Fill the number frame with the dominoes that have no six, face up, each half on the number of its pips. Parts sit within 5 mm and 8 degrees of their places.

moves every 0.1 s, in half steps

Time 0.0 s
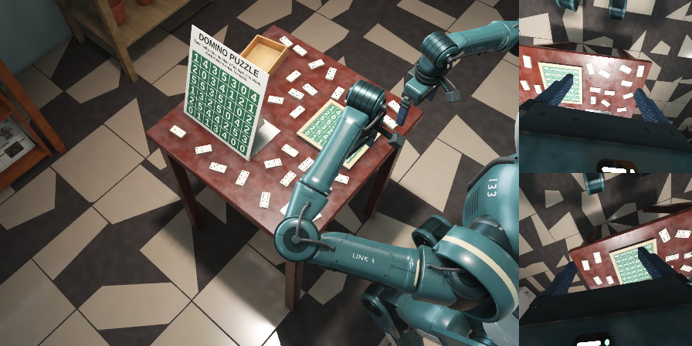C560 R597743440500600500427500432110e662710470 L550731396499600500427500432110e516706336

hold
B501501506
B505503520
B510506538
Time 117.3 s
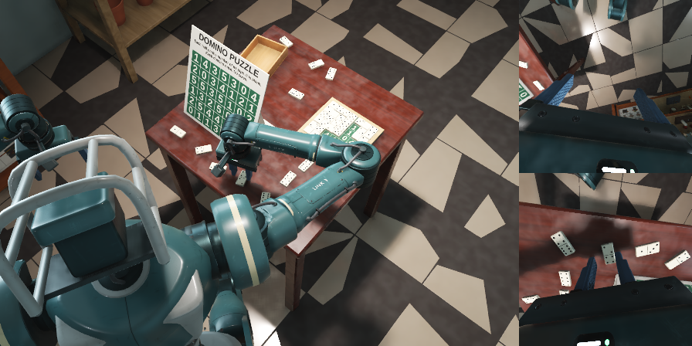C560 R482777412500600501407500536034e552721385 L380731391500600501405500468110e324707351

R494510534500506500500
R498512520
hold
hold
hold
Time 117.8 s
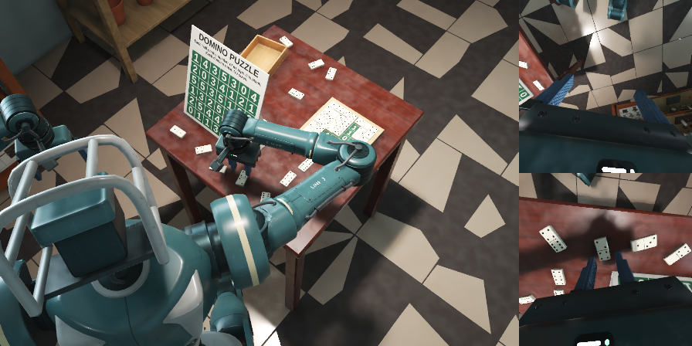C560 R482778417500600501408500538034e550722387 L379731391500600501405500468110e324707351

hold
R502518492502502500500
R505534487
R504534491
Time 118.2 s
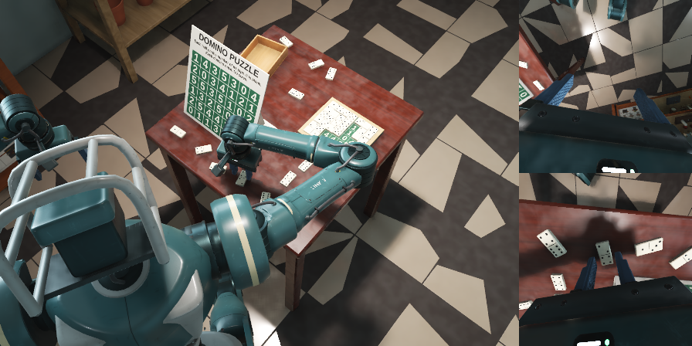C560 R482783415500600502408499539034e551723386 L380731391500600501405500468110e324707351

R501526496
R498518500
R500514500500500500482
R500508500
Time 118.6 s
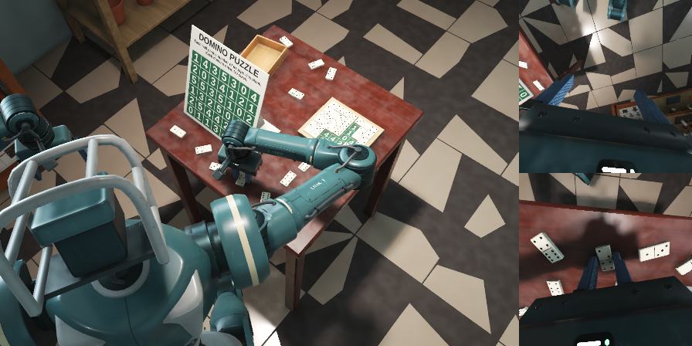C560 R482787415500600502408499539024e551724386 L379731391500600501405500468110e324707351

hold
hold
R500498500
R500488500
R504478501500506500490
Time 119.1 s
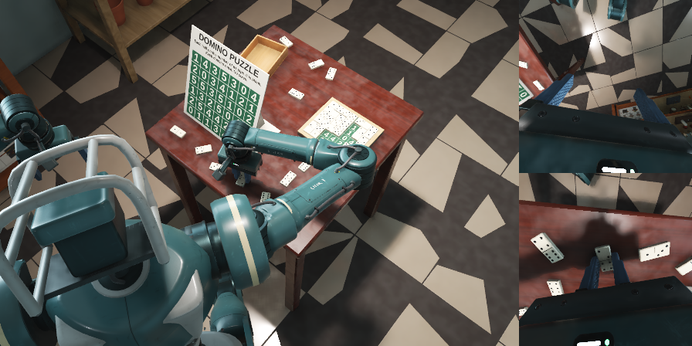C560 R482786415500600502408499539023e551724386 L380731391500600501405500468110e324707351

R524474495500528500500
R550476489500556500500
R577480487500586500500
R591482486500608502500
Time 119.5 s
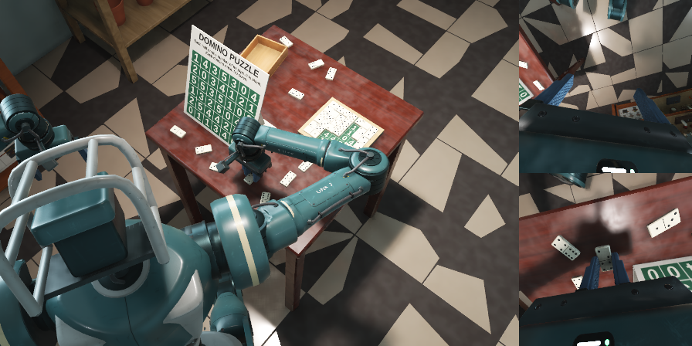C560 R492781413501600502429499570023e558719378 L380731391500600501405500468110e324707351

R597484487500616502500
R596486493500616502500
R592490502498616500500
R590492510498618500500
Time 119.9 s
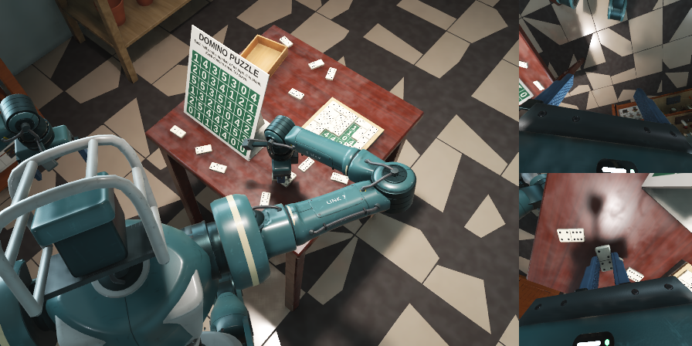C560 R512778411501600501506499600023e566707362 L380731391500600501405500468110e324707351

R586492519500618500500
R584492527500616500500e509488467
R579494538500616500500e504498484
R575496548500616500500
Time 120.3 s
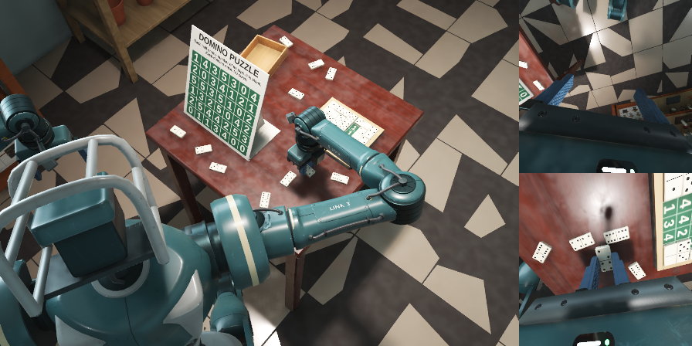C560 R529776417500600500579500561023e568704355 L380731391500600501405500468110e324707351

R571500557500616500500
R567500564500616500500
R564502570500618500500
R562506571500612498500
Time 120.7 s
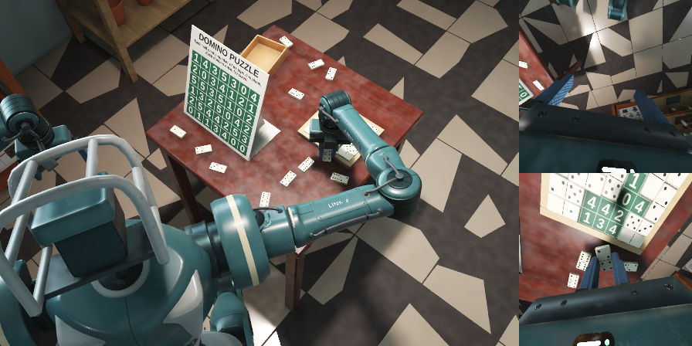C560 R544776430499600500598501480023e566706360 L380731391500600501405500468110e324707351

R549510562500592498500
R535512547500568500500
R519506527500538500500
R506502510
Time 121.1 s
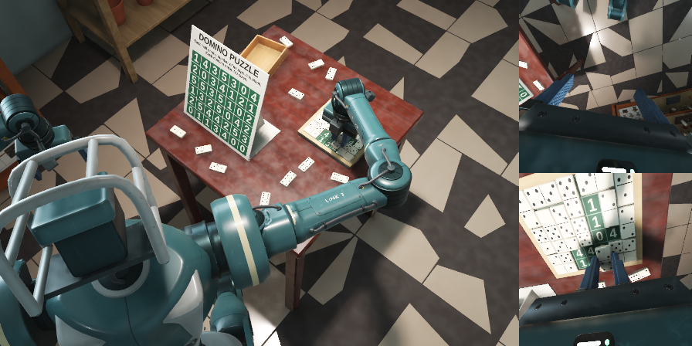C560 R552778440498600499575501434023e564711367 L380731391500600501405500468110e324707351

hold
hold
hold
hold
R496508501
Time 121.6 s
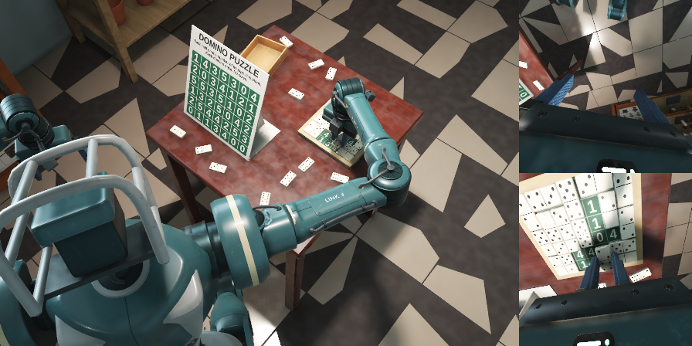C560 R552778440499600500575501434023e564711368 L379731391500600501405500468110e324707351

R493514503
R496518501
R500514500
R501510496
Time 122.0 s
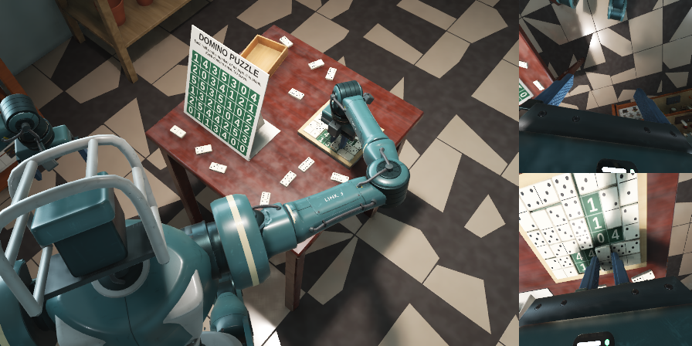C560 R551781440499600500575501434023e564711368 L380731391500600501405500468110e324707351

R501506494
R501502494
R501500496500500502514
R500500498500500502511
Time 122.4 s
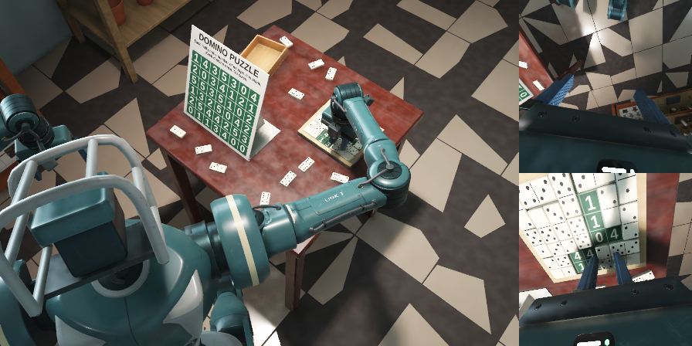C560 R551782439498600500575501434033e564711368 L379731391500600501405500468110e324707351

hold
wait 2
R500490500
R497478495498498500500
R477474476500494498500
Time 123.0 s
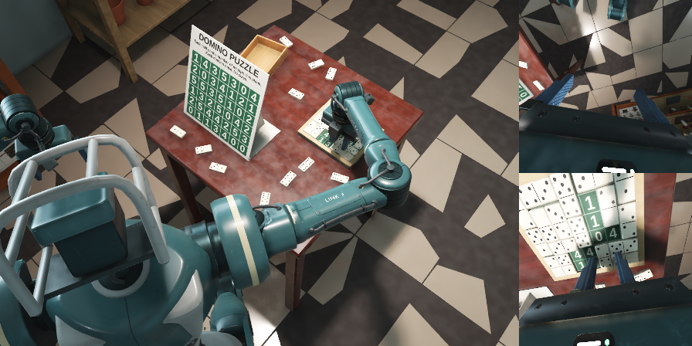C560 R551779439498600499575501434034e564711367 L380731391500600501405500468110e324707351

R453480453500488500524
R430486429500482500500
R415490413500480500500
R404494407500476500500e511480461
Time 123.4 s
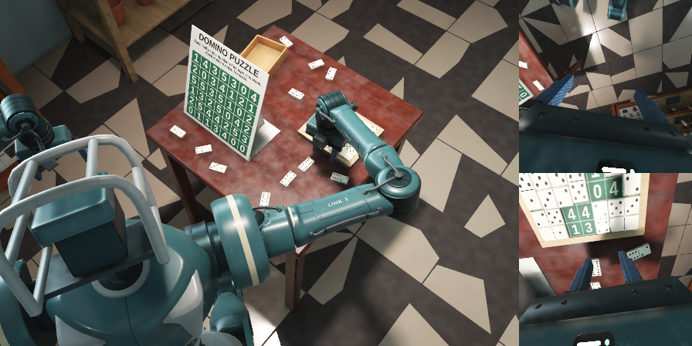C560 R538776426499600500582500443052e567705359 L380731391500600501405500468110e324707351

R398496407500474502500
R392496416500474502500
R388498423498472502500
R380500440498468502500
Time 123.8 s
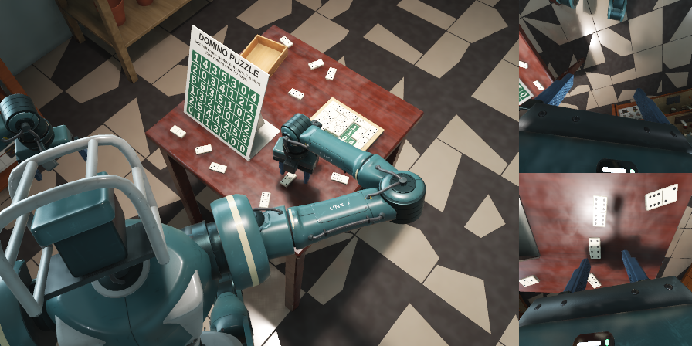C560 R516775408500600500592500460058e567704357 L379731391500600501405500468110e324707351

R374502457500466502500
R370504487500466500500
R370504512500464500500
R374506541500466500500e413574624
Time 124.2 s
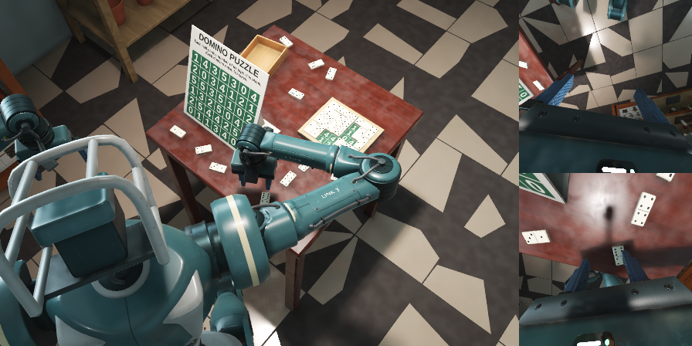C560 R489776404500600500599500485058e558718377 L380731391499600501405500468110e324707351

R385506564500468500500
R393508582500468500500
R402510591502470502500
R408510598502472500500
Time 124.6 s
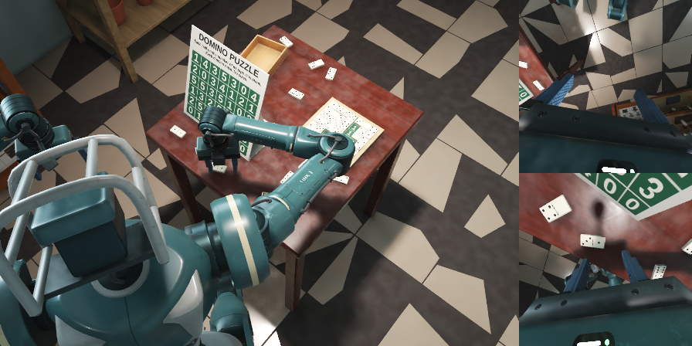C560 R467778420500600499600500507058e537728398 L379731391499600501405500468110e324707351

R414510599502474500500
R432512583502480500500
R455512562502486500500
R481514539502492500500
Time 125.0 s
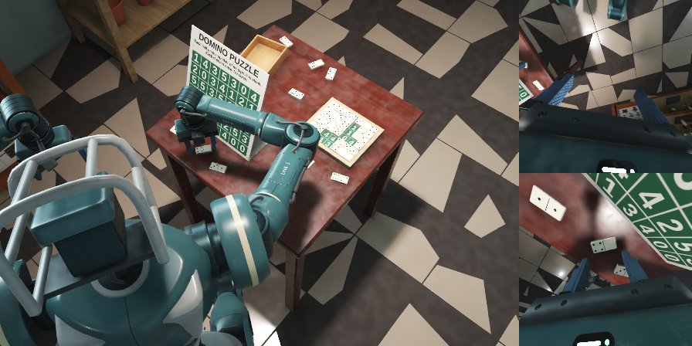C560 R452780438501600499597500523058e519730407 L379731391499600501405500468110e324707351

R499516522
R504512509
R503504505
hold
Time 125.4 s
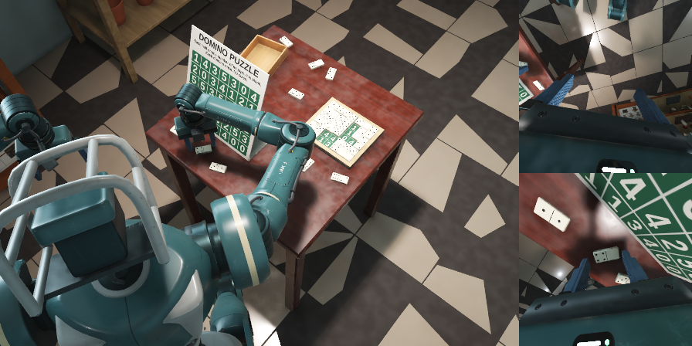C560 R452782441500600500597500524058e518731407 L380731391500600501405500468110e324707351

hold
R502512498500502500500
R505524497
R505524497
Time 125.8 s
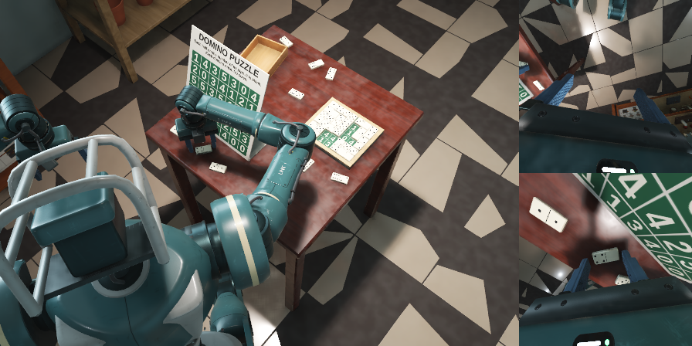C560 R452784440501600500597500523058e518732407 L379731391500600501405500468110e324707351

R502516500500500500482
hold
hold
hold
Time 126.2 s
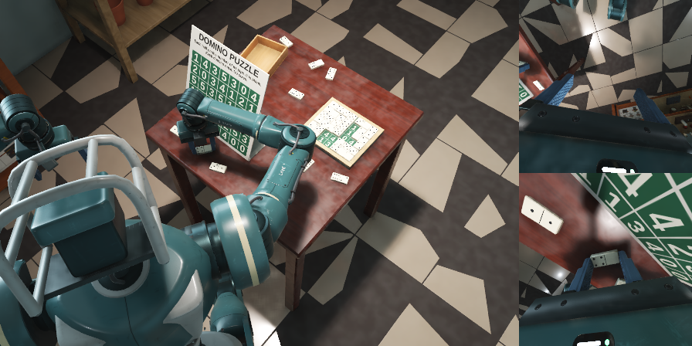C560 R452786440501600500597500523047e519733407 L379731391500600501405500468110e324707351

hold
R498490500
R498478498500500500490
R492472492
R489476483500498500500
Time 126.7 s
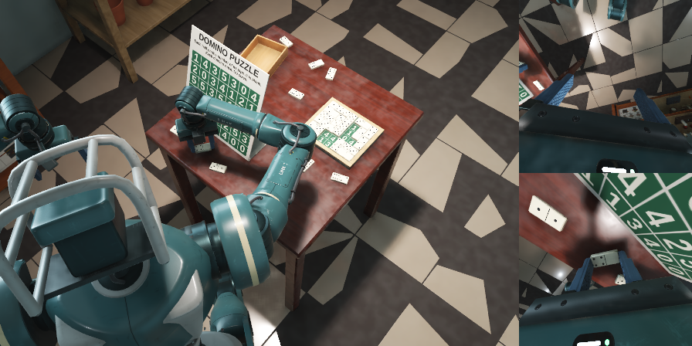C560 R452783440500600500597500523047e518731407 L379731391500600501405500468110e324707351

R511482468500484500500
R545488455500468500500
R577490440498452500500
R596492427498440500500
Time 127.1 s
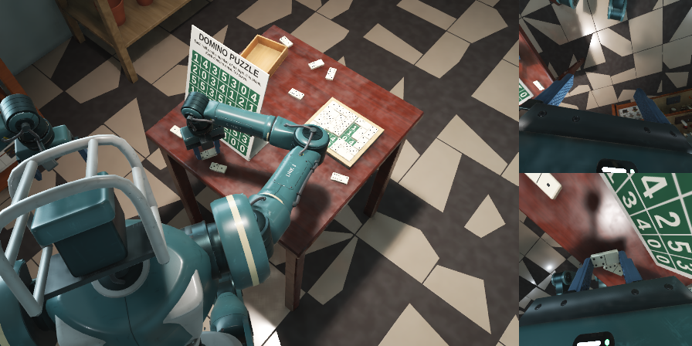C560 R460780431501600500590499543047e529729403 L380731391500600501405500468110e324707351

R609492426498432500500
R616492432498430500500
R621492447498428500500
R626492459498426500500
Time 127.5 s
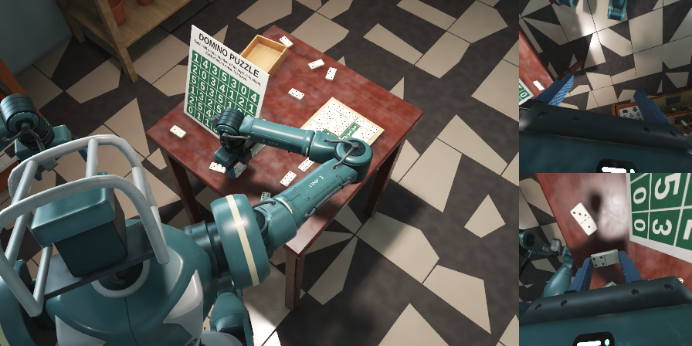C560 R483778416501600500558499581047e551722386 L379731391500600501405500468110e324707351

R628494478498424500500
R630494499500424500500
R629496519500426498500
R627496535500430498500
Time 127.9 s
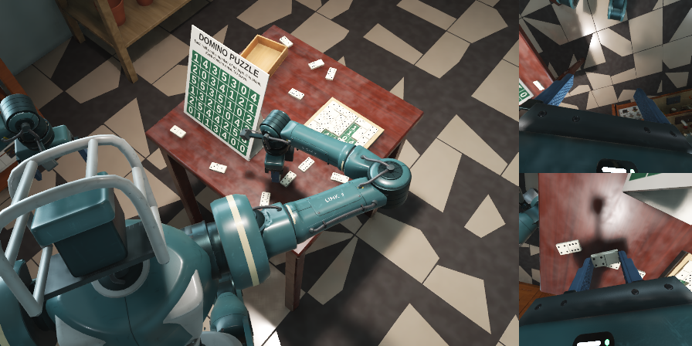C560 R510777415501600501508499600047e565709365 L380731391500600501405500468110e324707351

R622498548500432498500
R618500559500434500500
R614502567500438498500
R611502572500440498500
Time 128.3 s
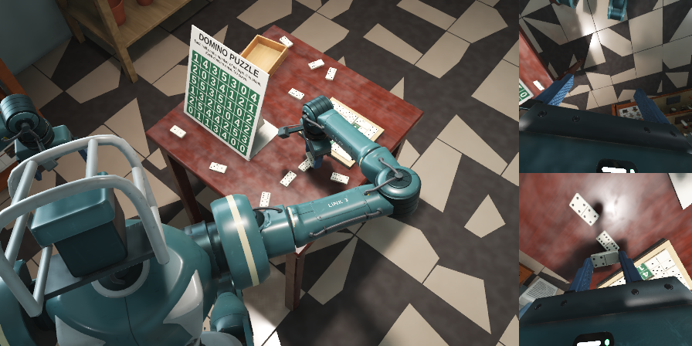C560 R535777426500600501462499593047e566706360 L379731391500600501405500468110e324707351

R608504578500442498500
R599506578500446498500
R580510565500456498500
R557510548500466498500
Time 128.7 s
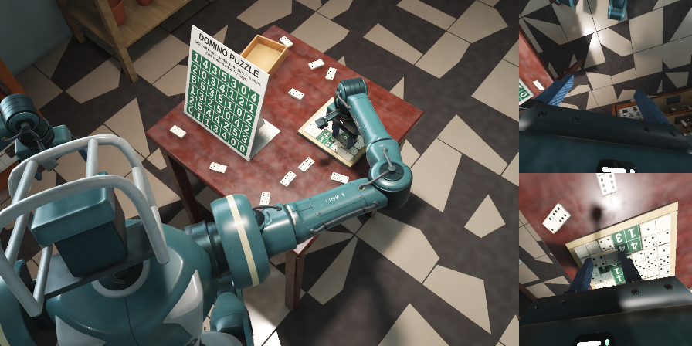C560 R556778441500600501431499572047e564711368 L380731391500600501405500468110e324707351

R531508525
R510504510500494498500
hold
hold
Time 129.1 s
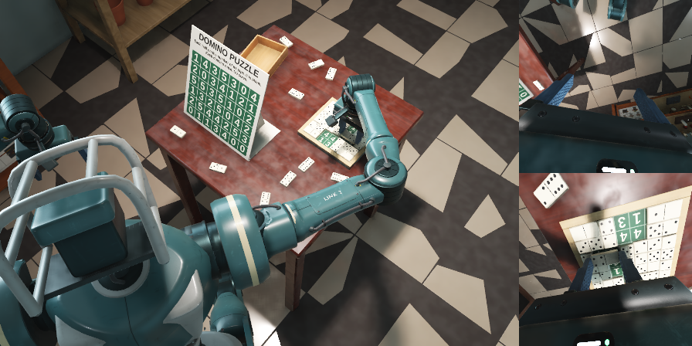C560 R560779445501600501425500566047e563713370 L379731391500600501405500468110e324707351

R496502501508500510500
R495504503515500516500
R500508502511500513500
R498512502
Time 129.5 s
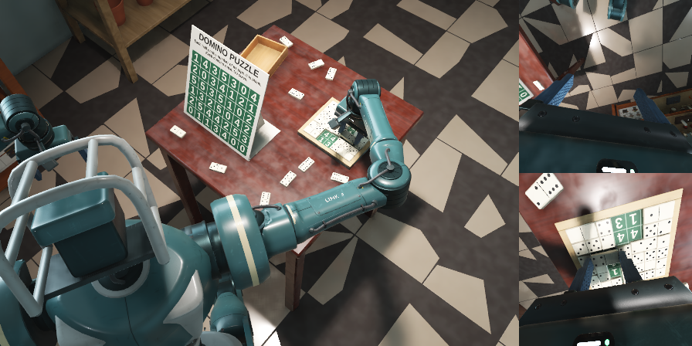C560 R559779445493599508426490566047e564711367 L380731391500600501405500468110e324707351

R502508498
R505504497498500498500
R503502497494500492500
R498504500487500487500
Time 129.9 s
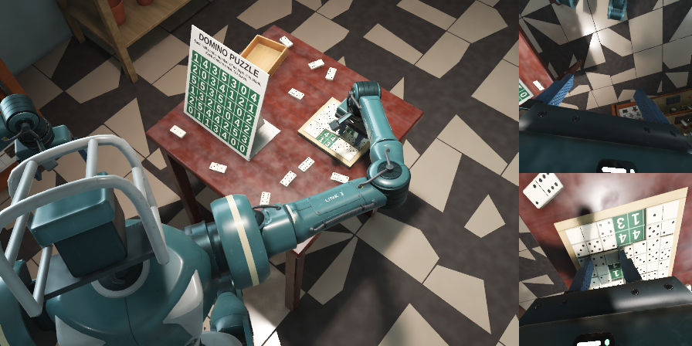C560 R560781445495600506425492566047e564711368 L379731391500600501405500468110e324707351

R498506500490500488500
R498504500
R498502498
R498500498500500502515
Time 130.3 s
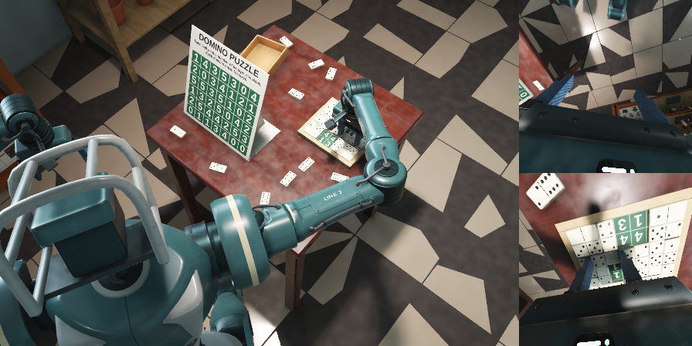C560 R560781445500600502425499566047e563713370 L380731391500600501405500468110e324707351

R498500500500500502511
hold
hold
R500500500
R500490500
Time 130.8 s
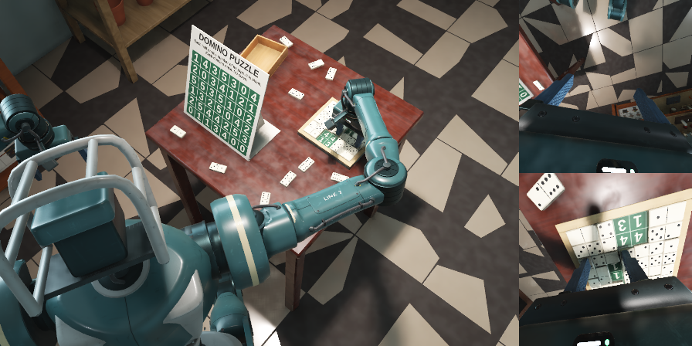C560 R559781444500600502425498566058e563713370 L380731391500600501405500468110e324707351

R497478497498500498500
R475472482
R448476466500498500476
R424484448
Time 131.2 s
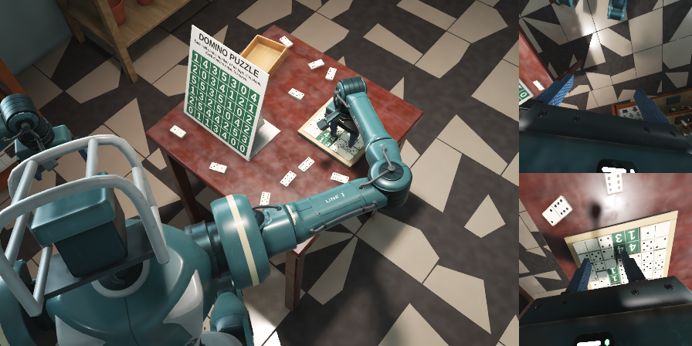C560 R552776440501600502425499566049e564710367 L379731391500600501405500468110e324707351

R408492436500496500500
R399500428e511486470
R397506428500496502500e509492479
R397514428500496502500e507498489
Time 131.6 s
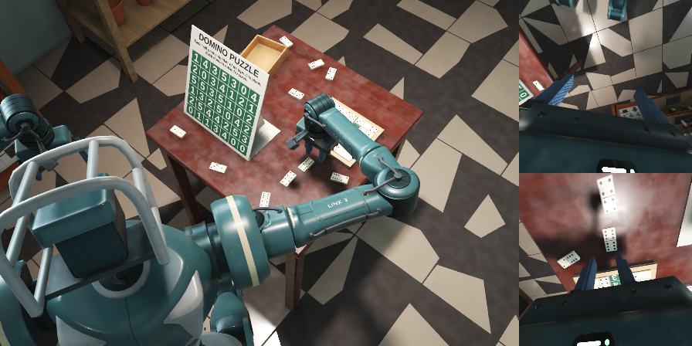C560 R531777425501600502423499564034e566707361 L380731391500600501405500468110e324707351

R399520430500496502500
R417526442
R440526458500498502500
R468516478
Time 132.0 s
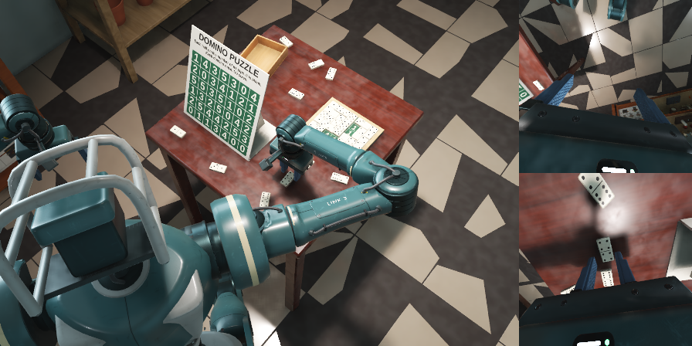C560 R515782414501600502422499562034e566707362 L379731391500600501405500468110e324707351

hold
hold
hold
hold
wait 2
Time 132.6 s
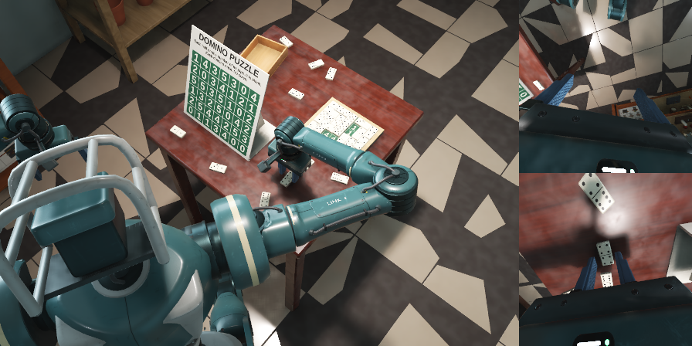C560 R515782414500600502422499562034e566708362 L379731391500600501405500468110e324707351

hold
R500512500498498500500
R498524500
R498526500
R498516498500500500482
